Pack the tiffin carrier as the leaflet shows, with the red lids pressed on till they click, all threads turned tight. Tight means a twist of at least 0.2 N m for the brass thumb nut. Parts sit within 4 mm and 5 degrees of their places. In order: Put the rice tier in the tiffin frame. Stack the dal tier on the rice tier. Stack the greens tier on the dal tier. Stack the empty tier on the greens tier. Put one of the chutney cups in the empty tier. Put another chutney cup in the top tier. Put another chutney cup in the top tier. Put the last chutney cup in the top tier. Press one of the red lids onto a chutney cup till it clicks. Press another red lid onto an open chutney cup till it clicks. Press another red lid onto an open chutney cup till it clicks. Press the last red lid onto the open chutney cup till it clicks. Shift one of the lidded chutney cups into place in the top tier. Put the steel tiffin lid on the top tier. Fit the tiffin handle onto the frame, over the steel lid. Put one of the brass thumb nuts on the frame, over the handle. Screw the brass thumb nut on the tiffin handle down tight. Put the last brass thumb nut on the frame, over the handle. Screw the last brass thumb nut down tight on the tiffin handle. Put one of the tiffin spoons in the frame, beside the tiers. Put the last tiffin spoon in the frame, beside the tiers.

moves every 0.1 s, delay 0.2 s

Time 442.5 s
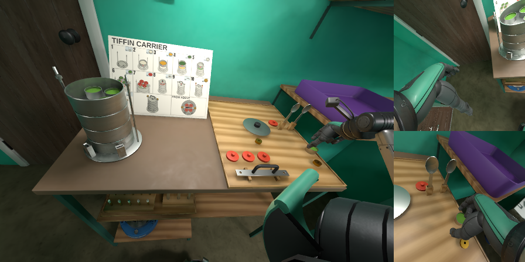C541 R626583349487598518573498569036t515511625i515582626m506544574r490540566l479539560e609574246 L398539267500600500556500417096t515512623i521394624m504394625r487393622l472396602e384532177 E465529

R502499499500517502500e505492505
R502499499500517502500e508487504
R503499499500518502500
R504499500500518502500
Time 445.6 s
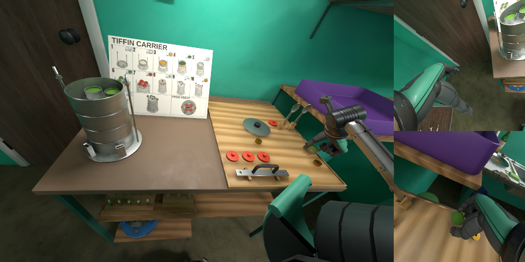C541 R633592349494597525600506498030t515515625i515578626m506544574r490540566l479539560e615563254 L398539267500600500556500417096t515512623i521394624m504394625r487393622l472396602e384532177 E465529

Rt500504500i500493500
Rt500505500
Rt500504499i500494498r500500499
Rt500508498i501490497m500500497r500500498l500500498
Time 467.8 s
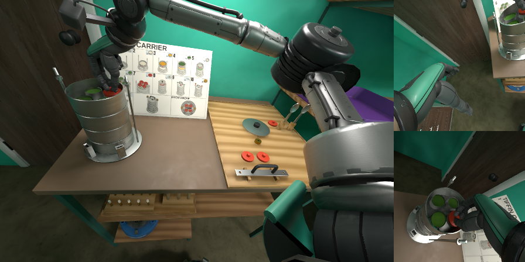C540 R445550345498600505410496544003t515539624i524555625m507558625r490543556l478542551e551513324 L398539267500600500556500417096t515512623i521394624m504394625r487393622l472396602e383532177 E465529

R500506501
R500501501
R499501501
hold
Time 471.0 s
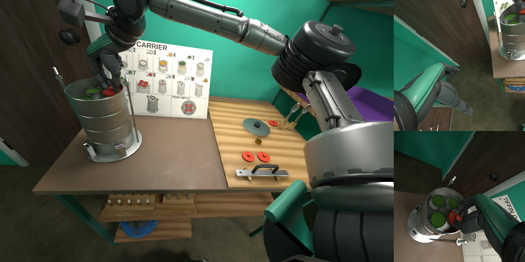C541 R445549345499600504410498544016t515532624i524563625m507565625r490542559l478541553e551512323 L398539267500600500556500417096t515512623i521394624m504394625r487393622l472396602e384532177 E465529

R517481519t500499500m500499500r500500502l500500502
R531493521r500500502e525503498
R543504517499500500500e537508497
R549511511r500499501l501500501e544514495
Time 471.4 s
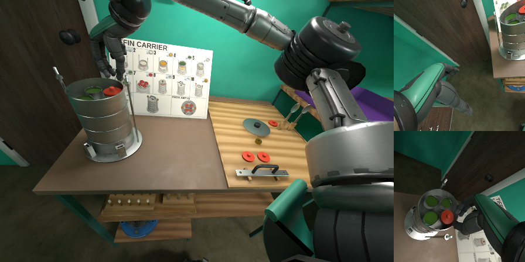C541 R450540350499600504410498544017t515531624i524563625m507564625r490541564l478540558e556511323 L398539267500600500556500417096t515512623i521394624m504394625r487393622l472396602e384532177 E465529

R550514507r500499501e544518493
R549514504499499500500e543519490
R549515502r500500501l500499501e542517486
R549516499
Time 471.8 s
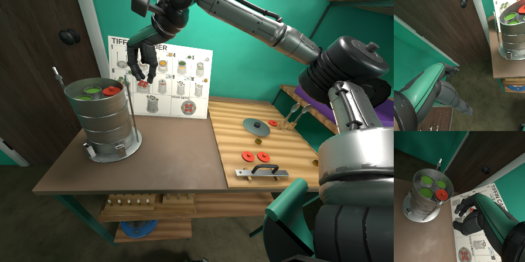C541 R468544355499600503410498544018t515531624i524563625m507563625r490541565l479540559e570516321 L398539267500600500556500417096t515512623i521394624m504394625r487393622l472396602e384532177 E465529

R549516498
R549517498499500499500
R548517497
R548517495
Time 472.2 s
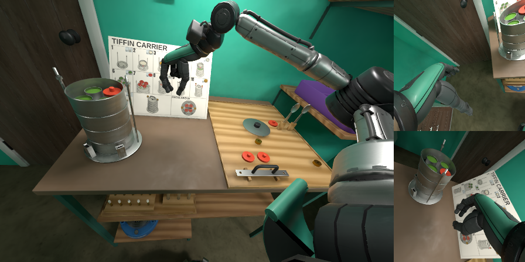C541 R490551355499600503410497543018t515531624i524563625m507563625r490540566l478539560e588525313 L398539267500600500556500417096t515512623i521394624m504394625r487393622l472396602e384532177 E465529

R548517494
R547518493
R547518493499499499500
R547518492e521522464
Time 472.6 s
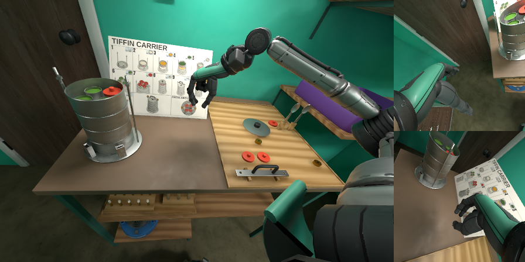C541 R513560353499600502410498543018t515531624i524563625m507563625r490540566l478539560e606536298 L398539267500600500556500417096t515512623i521394624m504394625r487393622l472396602e384532177 E465529

R546519490499500500500e518524463
R545520488499500500500
R546519487
R545520485
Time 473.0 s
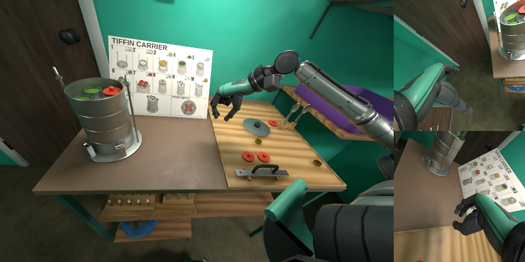C541 R531567349499600501410499543018t515531624i524563625m507563625r490540566l478539560e613543285 L398539267500600500556500417096t515512623i521394624m504394625r487393622l472396602e384532177 E465529

R542521483e506517460
R538521479499499499500e503517461
R532520476e501514461
R521517478499500500500e499511467
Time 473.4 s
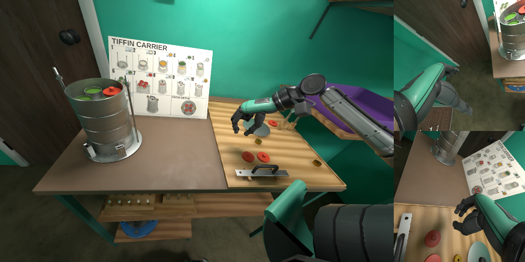C541 R550576343499600501410499543018t515531624i524563625m507563625r490540566l478539560e617551267 L398539267500600500556500417096t515512623i521394624m504394625r487393622l472396602e384532177 E465529

R510514482
R503509490
R500506497
hold
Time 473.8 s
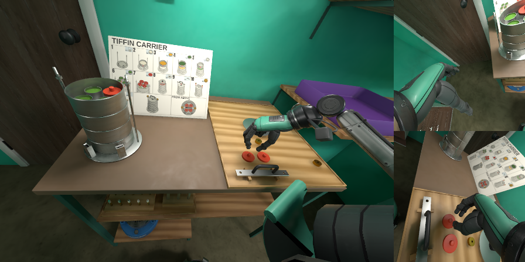C540 R560585333499600500409499542018t515531624i524563625m507563625r490540566l478539560e617557252 L398539267500600500556500417096t515512623i521394624m504394625r487393622l472396602e384532177 E465529

hold
hold
hold
R500507501t500502500i499499500m500498500
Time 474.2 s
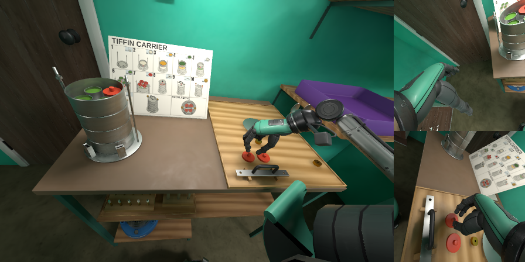C541 R560586333500600500409500542018t515531624i524563625m507563625r490540566l478539560e617557251 L398539267500600500556500417096t515512623i521394624m504394625r487393622l472396602e384532177 E465529

R501513502t500507498i499497499m499496498r500500498l500501499
R501514502t500502500i499499500m500499500r500499500l501500500
R500511501t500499500m500501500
R500507500i500501501r500500501
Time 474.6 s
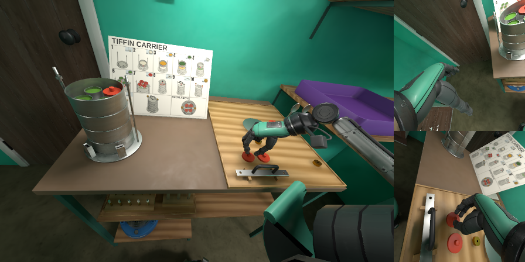C541 R560589333500600500409500542012t515534623i523562625m506561624r490540565l478539559e617557251 L398539267500600500556500417096t515512623i521394624m504394625r487393622l472396602e384532177 E465529

R500504499
hold
hold
hold
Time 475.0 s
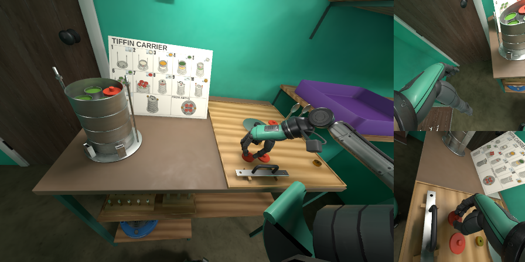C541 R560592333500600500409500542016t515532624i523562626m506562625r490540566l479539560e617556251 L398539267500600500556500417096t515512623i521394624m504394625r487393622l472396602e384532177 E465529

Rt500504500i500494499m500495500
R500500500
Ri500494500m500495500
Rt500503500i500496500m500495500
Rt500499500i500496500m500497500
R500500500i500495500m500501500
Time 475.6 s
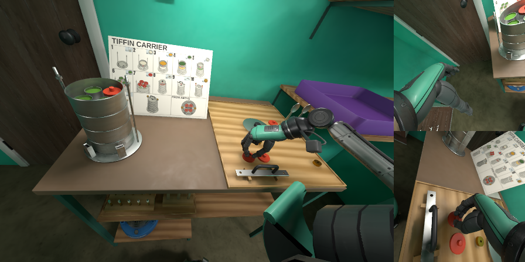C541 R560592333500600500409500542008t515535624i523557625m506558625r490540566l479539560e617556251 L398539267500600500556500417096t515512623i521394624m504394625r487393622l472396602e384532177 E465529

Rt500501500i500498500m500499499
Rt501509498i500499499m500496498r500500499l500500499
Rt501514496i499497498m499493497r500500497l500500497
Rt501512496i499497498m499494498
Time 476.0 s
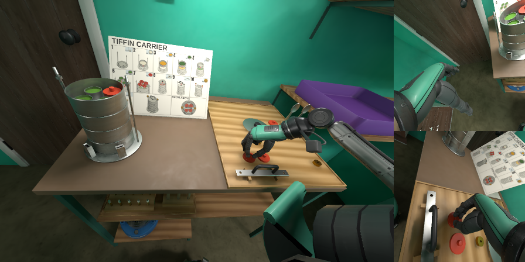C541 R560592333500600500409500542007t515533624i524553626m507557625r490540566l479539560e617556251 L398539267500600500556500417096t515512623i521394624m504394625r487393622l472396602e384532177 E465529

Rt501511496i499495498r500500497
Rm500494498r500500497l501501497
R500496502
R500490504500501500500t500510497m500493497r500500497
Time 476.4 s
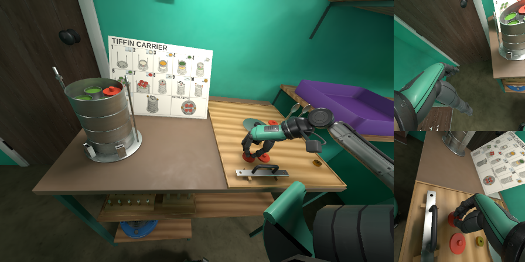C541 R560592333500600500409500542003t516537624i524554625m506556625r490540563l479539557e617556251 L398539267500600500556500417096t515512623i521394624m504394625r487393622l472396602e384532177 E465529

R494484510500505500500r500500497l500500498e501498512
R485480519500510500500e501494524
R474477524500513500500r500501497l500500498e501491532
R465475523500516499500e500487537
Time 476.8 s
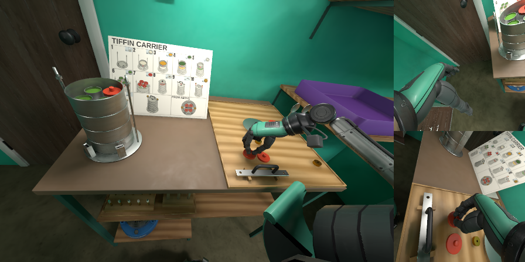C541 R558587337499600500412500547003t516537624i524554625m506556625r491540559l479540554e618555256 L398539267500600500556500417096t515512623i521394624m504394625r487393622l472396602e384532177 E465529

R459475518500517499500t500512496i498495498l500501499
R457475514500517500500t500513496i498494498m499492496r499501499l500501499
R456475513500517501500t500514495
R455476511500517500500i498493497m499491495r499501499l500501499
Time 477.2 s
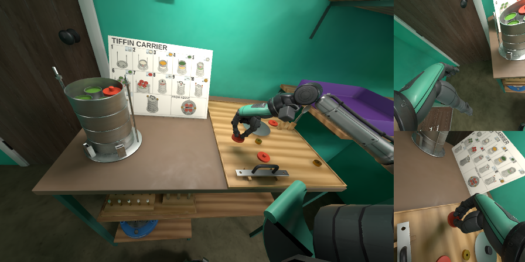C541 R545578345501600499423501564003t516537624i524554625m506556625r491541557l479540552e617550269 L398539267500600500556500417096t515512623i521394624m504394625r487393622l472396602e384532177 E465529

R454476510500517500500t499511496i499494497m500492496r500502499
R454476509500517500500t499509497i499495498m500493497
R454476508500517500500t499510497
R454477506501517500500
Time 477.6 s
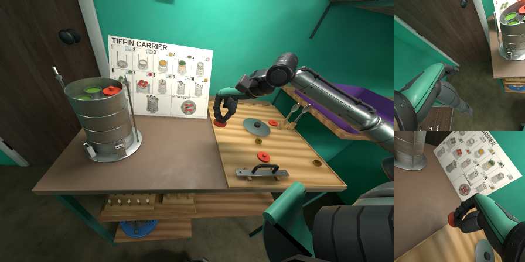C541 R526567350500600499441501581002t516537624i523553625m505555625r490542556l478541551e611540289 L398539267500600500556500417096t515512623i521394624m504394625r487393622l472396602e384532177 E465529

R453477506501517500500
R453477505500517500500e452470536
R453477504500517500500t499511496e449468531
R453477504501517500500t499512496m500492496e447469525
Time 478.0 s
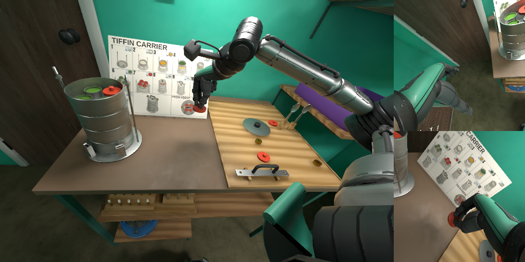C541 R503556353500600499466501594003t516537624i524553625m506555625r490543556l478541551e590526312 L398539267500600500556500417096t515512623i521394624m504394625r487393622l472396602e384532177 E465529

R452478503500517500500
R451478502500517500500
R452480500500517500500t499513496i498494498
R451479499501516500500t499514495m500491496
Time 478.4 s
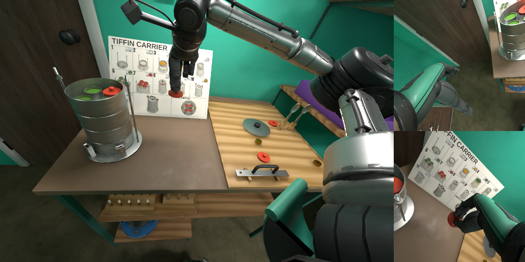C540 R485547355500600499488501599003t516537624i524553625m506556625r490543556l478541551e572517320 L398539267500600500556500417096t515512623i521394624m504394625r487393622l472396602e384532177 E465529

R451479499501516500500t499515494i498493497e438479495
R451479498501517500500
R452479496501517500500m499490495
R451481493501516500500i499494498
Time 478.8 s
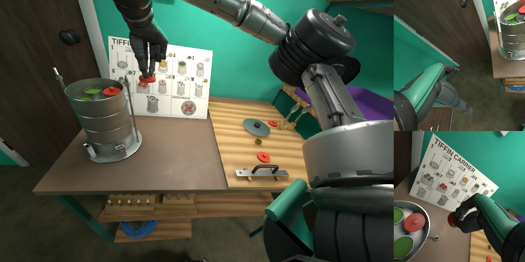C541 R464538355500600499513501599003t515537624i523553625m507556626r490543556l478541551e545508322 L398539267500600500556500417096t515512623i521394624m504394625r487393622l472396602e384532177 E465529

R453484490501516500500
R457487487501515500500
R465492484501513500500
R477500482500510501500
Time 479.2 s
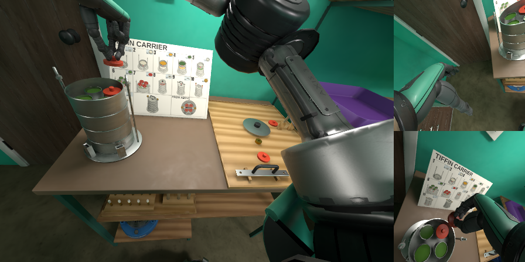C541 R444530352500600499537500593002t515537624i524553625m506556626r490543556l478541551e515503312 L398539267500600500556500417096t515512623i521394624m504394625r487393622l472396602e384532177 E465529

R488505485500506501500
R496504493501503501500
R500503499
R501501500500500500500
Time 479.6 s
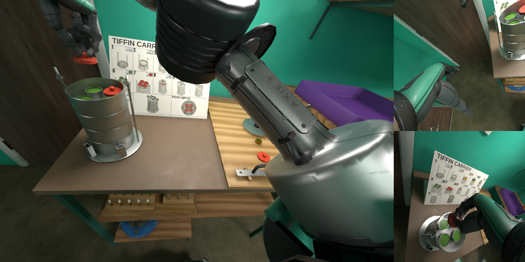C540 R433530345500600499551501586002t515537624i524553625m506556626r490543556l478541551e499506300 L398539267500600500556500417096t515512623i521394624m504394625r487393622l472396602e384532177 E465529

R500500500
hold
hold
hold
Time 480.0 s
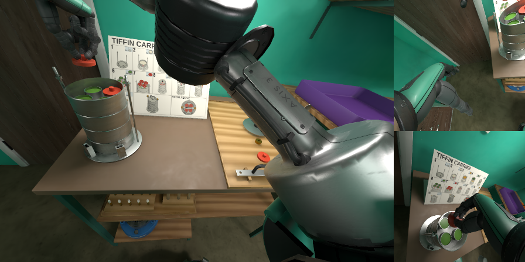C541 R432530345500600500552500586002t515537624i524553625m506556626r490543556l478541551e499506300 L398539267500600500556500417096t515512623i521394624m504394625r487393622l472396602e384532177 E465529

R499505497504500497500
R497511495508500495500
R496516493511500493500e497502498
R497519494512500492500
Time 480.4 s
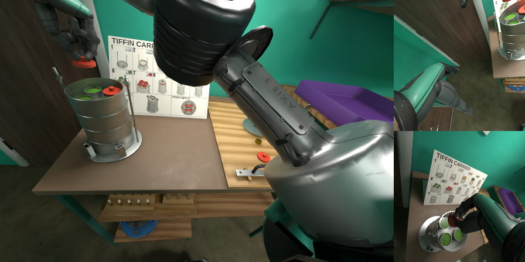C541 R432532344502600504552495586002t515537624i524553625m506556626r490543556l478541551e498506300 L398539267500600500556500417096t515512623i521394624m504394625r487393622l472396602e384532177 E465529

R498522495511500493500
R500524497507500495500t500514495m499489494
R500522499503500497500
R500518500501500499500
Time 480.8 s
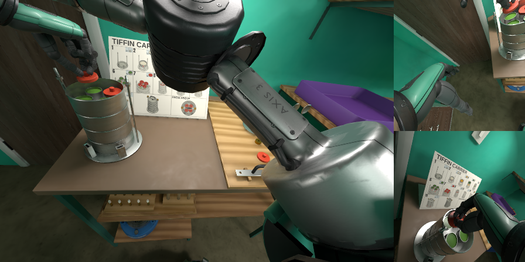C540 R431541343512597520550477583002t515537624i524553625m506556626r490543556l478541551e497509300 L398539267500600500556500417096t515512623i521394624m504394625r487393622l472396602e384532177 E465529

R500511500
R501506500
R501502501
R501500502
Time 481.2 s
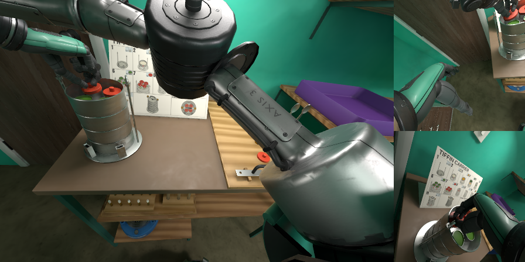C540 R431548343514597522550474583002t515537624i524553625m506555625r490543556l478541551e497512302 L398539267500600500556500417096t515512623i521394624m504394625r487393622l472396602e384532177 E465529

R501500502499500501500
R502501502498500501500e501503504
R502501502495500502500e503506506
R502501503493500504500
